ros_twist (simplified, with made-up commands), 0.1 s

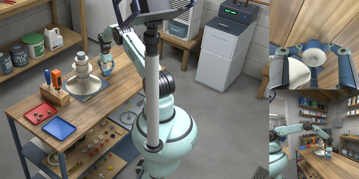R 495 -428 810, 0 0 -100, -99 17 0, 51, tips 0 -35 146, 29 17 146, -28 16 146. Base. Camera -331 1098 2045, 29 -72 -63, -92 -40 3

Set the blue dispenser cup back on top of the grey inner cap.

twist: {linear: {x: 0.000, y: 0.014, z: 0.060}, angular: {x: 0.00, y: 0.00, z: 0.00}}
gripper: {position: 0.036}
thumb: {thumb_x: 0.000, thumb_y: 0.000, thumb_z: 0.000}
index: {index_x: 0.000, index_y: 0.000, index_z: 0.000}
middle: {middle_x: 0.000, middle_y: 0.000, middle_z: 0.000}
cmd_vel: {linear: {x: 0.000, y: 0.000}, angular: {z: 0.00}}
